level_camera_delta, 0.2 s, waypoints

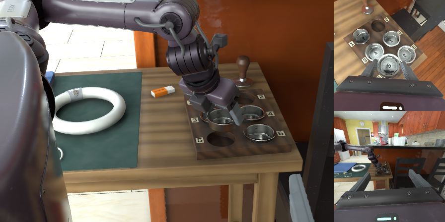R 164 273 319, 9 7 99, 99 -12 -8, 110. L 96 516 855, 35 85 40, 75 0 -66, 69. Camera 596, -3 51 86, 100 5 0

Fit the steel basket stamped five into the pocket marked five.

R500500500500500500500 L495508488500500500490
